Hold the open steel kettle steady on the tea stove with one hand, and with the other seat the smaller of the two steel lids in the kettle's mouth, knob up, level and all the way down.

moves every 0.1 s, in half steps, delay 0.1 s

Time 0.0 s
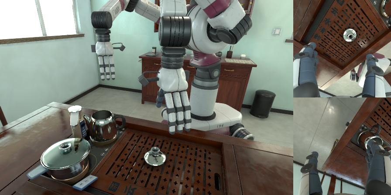C523 R449551446500600500531500405126t500425645i523574647m500574647r477574647e473465517 L516559359500600500469500595126t500576645i523426647m500426647r477426647e520444415

hold
Li500498499r500498499
Li500490495r500490495
Li500486493r500486493
Li500480489r500480489
Li500485491r500485491
Li500487491r500487491
Li500491492r500491492
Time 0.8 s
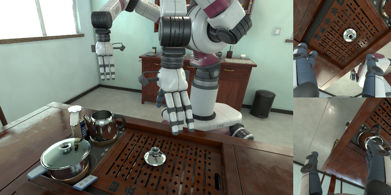C523 R449551446500600500531500405126t500425645i523574647m500574647r477574647e473465517 L516559359500600500469500595126t500576645i523407637m500426647r477407637e520444415

hold
R500500500
Ri500503499r500503499 L500500500
Ri500511495r500511495 Li500499500r500499500
Ri500517491r500517491 Li500500501r500500501
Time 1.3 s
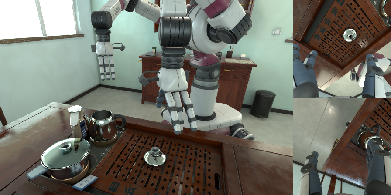C523 R449551446500600500531500405126t500425645i523575646m500574647r477575646e473465517 L516559359500600500469500595126t500576645i523398629m500426647r477398629e520444415

Ri500521487r500521487 Li500500501r500500501
Ri500517489r500517489
Ri500512492r500512492
Ri500508494r500508494 Li500499499r500499499
hold
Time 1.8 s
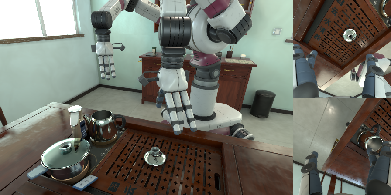C523 R449551446500600500531500405126t500424645i523601631m500574647r477601631e473465517 L516559359500600500469500595126t500576645i523399630m500426647r477399630e520444415

hold
Re492512506
Re479534518
Re472552524
Re472560524
Re475564521
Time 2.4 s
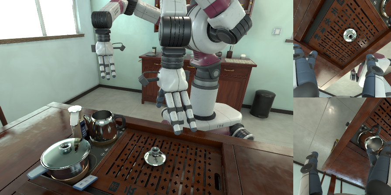C523 R449551446500600500531500405126t500424645i523603629m500574647r477603629e469471520 L516559359500600500469500595126t500576645i523399630m500426647r477399630e520444415

Re479566518
Re483568512
R502502499t500506500m500494500e488560507 Lt500494500m500506500
R507504496499500504500t500512500m500488500e495534503 L500502502500500502500t500488500m500512500
R515508487496498507500t500511500m500489500 L501506504499500504500t500489500m500512500
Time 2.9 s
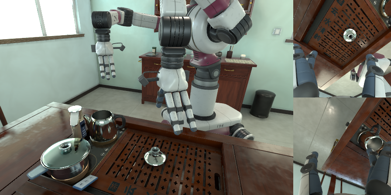C523 R450551446500600500531500405126t500426645i523603629m500572647r477603629e464488524 L516559359500600500469500595126t500574645i523399630m500427647r477399630e520444415

R528512476493494513500t500510499m500490499 L502510509498502508500t500490499m500511499
R541520466492492519500t500508499m500489499 L501516513497502512500t500493500m500511500
R553526457488492526500t500506500m500489500e504500482 L498522516494502515500t500494500m500504500
R560530452485490529500t500506500m500488500e506502475 L500528518494504519500t500494500m500505500
R561530450485490527500t500507500m500487500e508502465 L499532520493504523500t500495500m500501500e575470405
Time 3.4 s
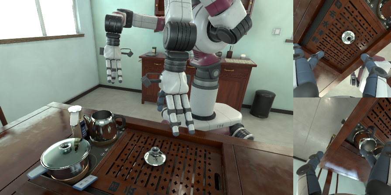C523 R456555440488599495535499406098t500440645i523603629m500555646r477603629e465489522 L516562361493600498470500595099t500561645i523399630m500444647r477399630e525440410

R556526453486492525500t500508500m500488500e511502460 L499536520495502521500t500497501i500500499m500514500r500500499e602480372
R546522461489492520500t500508500m500488500e512504466 L501532521496502516500t500499499i500499499m500502500r500499499
R533516471492494515500t500509500m500488500e511504472 L502528517497504512500t500498499e511514461
R525514481493496513500t500509500m500494500e508504475 L499526512496502509500t500498499i500496496r500496496
R525514479493496513500t500509500m500495500e508506475 L499526506496502509500
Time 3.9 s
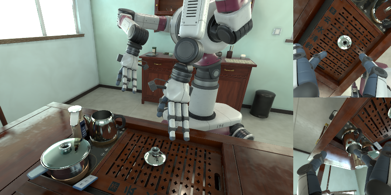C523 R471562427466592481543497410069t500450645i523603629m500536647r477603629e468490513 L515571367475597494473499596088t500556645i523400632m500451647r477400632e540438388

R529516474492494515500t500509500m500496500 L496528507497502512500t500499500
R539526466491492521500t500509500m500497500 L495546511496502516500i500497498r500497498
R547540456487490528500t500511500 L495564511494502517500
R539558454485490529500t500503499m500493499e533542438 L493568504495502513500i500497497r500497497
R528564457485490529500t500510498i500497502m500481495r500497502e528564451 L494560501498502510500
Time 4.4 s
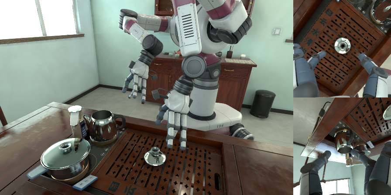C523 R479568419452583471549498413051t500462645i523603629m500531647r477603629e472492501 L514582370464593491474500597088t500554645i523399630m500449647r477399630e520453395

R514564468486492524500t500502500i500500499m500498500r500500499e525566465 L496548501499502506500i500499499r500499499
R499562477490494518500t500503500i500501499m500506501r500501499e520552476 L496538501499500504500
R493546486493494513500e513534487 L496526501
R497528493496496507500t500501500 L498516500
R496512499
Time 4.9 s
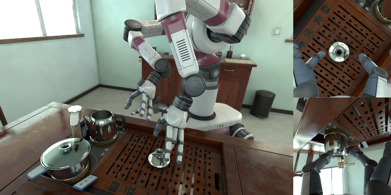C523 R482584410439568459555500417042t500467645i523603629m500528646r477603629e478506492 L513594370459591490475500597088t500554645i523397629m500449647r477397629e513467393

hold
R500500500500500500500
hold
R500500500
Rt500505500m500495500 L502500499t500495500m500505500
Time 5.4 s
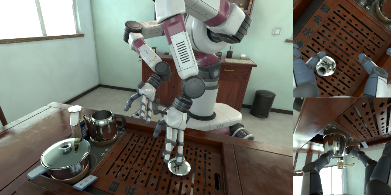C523 R482585410438567459556500417044t500468645i523603629m500530646r477603629e479507492 L512595370459591490475500597088t500554645i523397629m500449647r477397629e513468393

R496504499 L509500496t500488500m500512500
R493508496 L521498490m500512500
R486516491t500505500m500495500 L539498480t500491500m500512500
R481522485t500505500m500496500 L556498472t500494500m500512500
R479524485t500505500m500496500e501530502 L568502462498500501500t500495500m500512500
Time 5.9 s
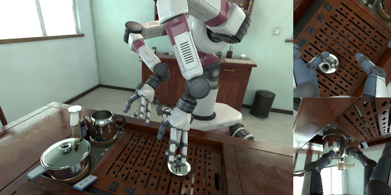C523 R480587409438567459556500417034t500473645i523603629m500525646r477603629e479508492 L517595367459591490475500597066t500544645i523397629m500460647r477397629e514469390

R480520487t500505500m500496500e501530504 L569510460t500494500m500512500
R486516491t500505500m500496500 L544528471t500489500m500512500
R491508494t500504500m500496500 L515542481t500488500m500512500
R496506499t500504500m500496500 L498538491t500488500m500511500
Rt500504500m500496500 L495524497t500487500m500501500
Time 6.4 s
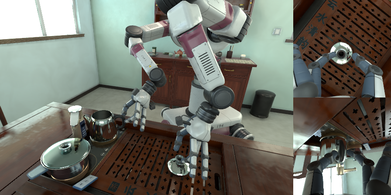C523 R476592406438567459556500417021t500479645i523603629m500519646r477603629e480513492 L530600359459590489475500597039t500534645i523397629m500478647r477397629e518477378

Rt500504500m500496500 L496510499t500487500
Rt500504500m500496500 Lt500498499m500505498
Rt500504500m500495500 Lt500498498i500504504m500517495r500504504
Rt500499500m500499500 Lt500495497i500506505m500525491r500506505
Rt500504498i500498502m500492497r500498502 L500500500t500490496i500506505m500522491r500506505
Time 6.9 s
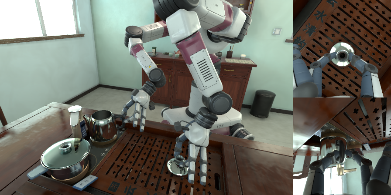C523 R476592406438567459556500417013t500484645i523603629m500514647r477603629e480514492 L529603359459590489475501597026t500525645i523398629m500482646r477398629e518480378

Rt500509496i500494505m500485493r500494505 Lt500486496i500506505m500519493r500506505
Rt500513495m500481491 Li500506505m500517493r500506505
Ri500494505m500483492r500494505 Li500507505m500518493r500507505
Ri500494505r500494505 Li500507505m500519492r500507505
Ri500494505m500483492r500494505
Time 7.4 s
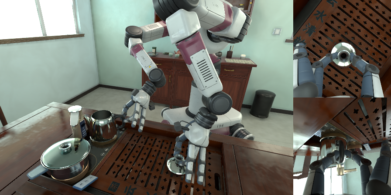C523 R476592406438567459556500417010t500485644i523598633m500512646r477598633e480514492 L529603359459590489475501597023t500526645i523406636m500485646r477406636e518480378

Ri500493505r500493505 L500498500t500484495i500504502m500524489r500504502
L498488501t500476491i500502501m500534481r500502501
L493476504t500475490i500502501m500535480r500502501
Ri500497502r500497502 L486456507t500474489i500504502m500536479r500504502
L475436509
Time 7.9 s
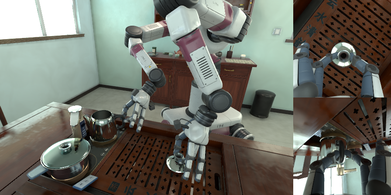C523 R476592406438567459556500417010t500485644i523589640m500513646r477589640e480514492 L529602359459590489475501597023t500525645i523413641m500485646r477413641e518478379

L458420515
L444416520t500475490i500504502r500504502
L431420521e523404561
L423426523e529412560
L418432526i500503501r500503501e530424558
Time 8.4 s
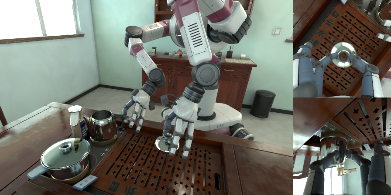C523 R476592406438567459556500417010t500485644i523587641m500513646r477587641e480514492 L516581363459590489475501597022t500525644i523418644m500485646r477418644e521455393

L415436532e531434554
L411446537e526452545
R500500498 L410458543502502500500e518468537
L408472551e507482532
L407482556e498494526
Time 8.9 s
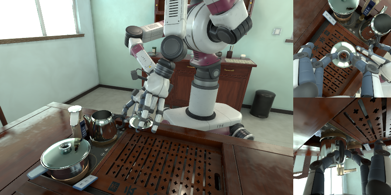C523 R476592406438567459556500417010t500485644i523587641m500513646r477587641e480514492 L493566373459591489476501597022t500525644i523422645m500485646r477422645e527439406

L410494561e488504524
L414500562e482510523
L425504557e481512520
L440502546e485512511
L460502532e490508506
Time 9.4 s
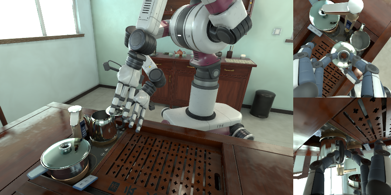C523 R475592406438567459556500417010t500485644i523587641m500513646r477587641e480514492 L470564388459591489476500597022t500525644i523422645m500485646r477422645e524440413

L475502519e491510504
L490500508e497502503
Le500500500
L500500500
hold
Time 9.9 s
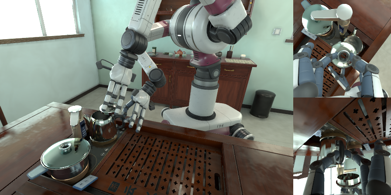C523 R476592406438567459556500417010t500485644i523587641m500513646r477587641e480514492 L464564393459591490476500597022t500525644i523422645m500485646r477422645e523441414

L498500501
L493500504
L486502509
L476506517
L468508523
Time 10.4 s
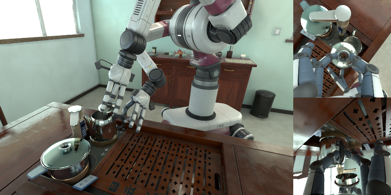C523 R476592406438567459556500417010t500485644i523587641m500513646r477587641e480514492 L462565394459591490476500597022t500525644i523422645m500485646r477422645e522442414

L463512526
L464516524
L471520520
L483522512
L492522506
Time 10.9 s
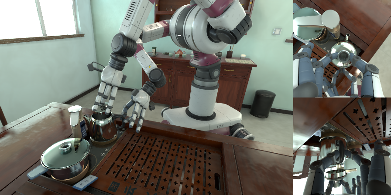C523 R476592406438567459556500417010t500485644i523587641m500513646r477587641e480514492 L453569400459591490476500597022t500525644i523422645m500485646r477422645e517447415

L498520501
L500518500
L500518500
L500520500
L500518500
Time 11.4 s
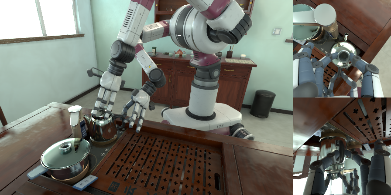C523 R476592406438567459556500417010t500485644i523587641m500513646r477587641e480514492 L452574401459591490476500597022t500525644i523422645m500485646r477422645e514452419

L502518500
L500520498
L500524498
L500524498e488520509
L502528500e488520507
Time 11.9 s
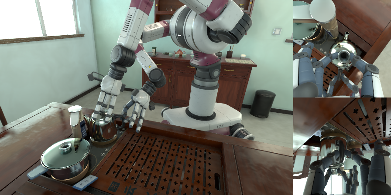C523 R476592406438567459556500417010t500485644i523587641m500513646r477587641e480514492 L452578401458590489476500597022t500525645i523422645m500486646r477422645e511455422

L502532500e487522503
Le487522501
L500530500
L500524500
L502516500
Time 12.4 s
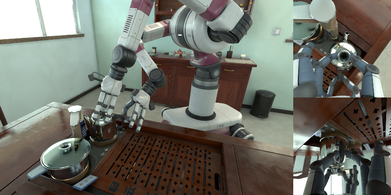C523 R476592406438567459556500417010t500485644i523587641m500512646r477587641e480514492 L452578401457590489476500597023t500526644i523422645m500486645r477422645e511456423

L502508500
L500504500
R498498500 L500504500
hold
hold
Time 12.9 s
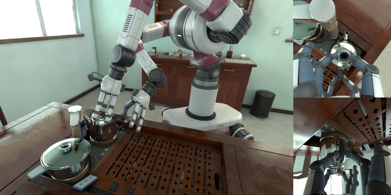C523 R476592406438567459556500417010t500485644i523587641m500512646r477587641e480514492 L452578401459590489476501597022t500525644i523422645m500486645r477422645e511455422

R500498500t500509497m500488496 Lt500482494i500501500m500526488r500501500
Rt500503499m500496499 L500502500t500495499i500501500m500508498r500501500
Rt500499500m500501500 Lt500501500i500499500m500499500r500499500
Rt500497500m500502500 L502500499t500502500i500499500m500498500r500499500
R503496503t500496500m500503499 L504494501t500503500m500497500
R507492506t500495500i500501499m500504499r500501499 L508484502t500504500i500499499m500496500r500499499
R512486509t500487500i500508494m500513500r500508494 L514472503t500514500i500488493m500481500r500488493
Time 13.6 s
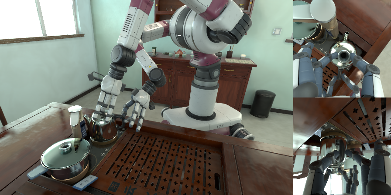C523 R476591406438567459556500417015t500483645i523587641m500515646r477587641e480513492 L453577401459590490476500597028t500528645i523421645m500482646r477421645e512454421

R518480512t500487500i500512491m500513500r500512491 L519462505t500524499i500486492m500470499r500486492
R521472515t500490500 L523444507t500517500i500486492m500478500r500486492
R525466518i500509493m500505500r500509493 L527428508t500507500i500489493m500489500r500489493
R525468516e495484505 L527426506t500499500i500490493r500490493
R520474513i500504497r500504497e497490503 L523434505i500492494r500492494
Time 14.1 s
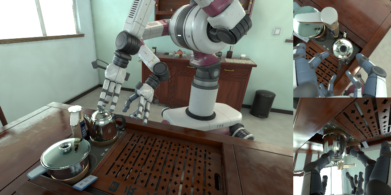C523 R481585410438567458556500417041t500470645i523599633m500529646r477599633e478508493 L458564402458590490476500597073t500547645i523406636m500457646r477406636e521442419

R514484509t500499500e498494501 L515454506
R509490504 L509472504i500498498r500498498
R503496503i500501499r500501499 L504488501
Li500498498r500498498
hold
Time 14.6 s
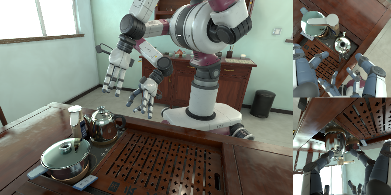C523 R484580412438567459556500417043t500469645i523601630m500529646r477601630e477506494 L462552404458590490476500597071t500545645i523399631m500456647r477399631e531434413

hold
hold
hold
hold
hold
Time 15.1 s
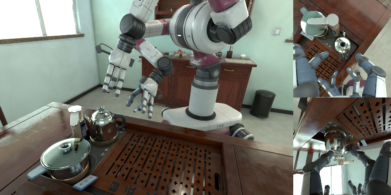C523 R484580412438567459556500417043t500468645i523601630m500529646r477601630e477506494 L462552403459590490476500597071t500545645i523399631m500457647r477399631e531434413

hold
hold
hold
hold
hold
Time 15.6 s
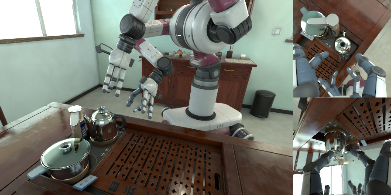C523 R484580412438567459556500417043t500468645i523601630m500529646r477601630e477506494 L462552403459590490476500597071t500545645i523399631m500457647r477399631e531434413

done
